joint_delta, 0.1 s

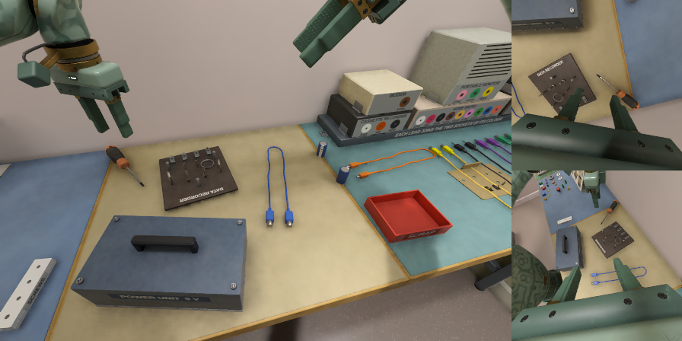R joints 109 27 -52 80 -108 117 -66, 544 -71 1171, 0 66 -75, 100 0 0, 60. L joints 120 43 -91 80 -125 128 -26, 583 286 1016, -1 0 -100, 30 95 -1, 50. Torso joints 216. Base. Head 0 43. Camera 204 0 1254, 73 0 -68, 0 -100 0

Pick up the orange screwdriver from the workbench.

R497500501500499497502500 L466490530429451509633500 T501 B500500500
